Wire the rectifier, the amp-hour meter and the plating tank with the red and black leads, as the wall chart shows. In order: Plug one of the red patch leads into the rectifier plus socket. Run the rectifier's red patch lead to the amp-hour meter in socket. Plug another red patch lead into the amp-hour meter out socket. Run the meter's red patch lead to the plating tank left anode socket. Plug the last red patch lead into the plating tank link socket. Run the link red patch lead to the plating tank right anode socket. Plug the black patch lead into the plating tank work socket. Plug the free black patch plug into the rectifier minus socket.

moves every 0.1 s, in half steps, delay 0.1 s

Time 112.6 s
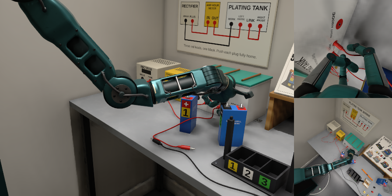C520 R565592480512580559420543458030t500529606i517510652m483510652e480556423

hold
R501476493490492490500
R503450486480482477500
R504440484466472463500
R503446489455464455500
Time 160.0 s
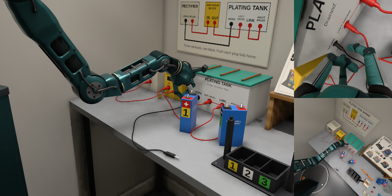C520 R544592504542588523436547439031t500529606i518510652m482510652e454561444

hold
R488484493486490493500
R474470483470480488500
R468474475451470481500
R468488469440462475500
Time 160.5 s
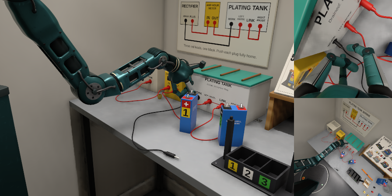C520 R541588501545588515445540427030t500529607i517510652m483510653e452563444

R467498467435458475500
R468504464433456476500
R470506465434452478500
R472508465437450479500
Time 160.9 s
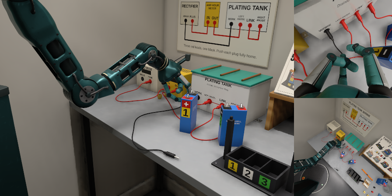C520 R534588493561579491478506403029t500529607i517510652m483510653e446566442

R472508465438450481500
R471510463438448481500
R471510463438448481500
R471510463437446483500
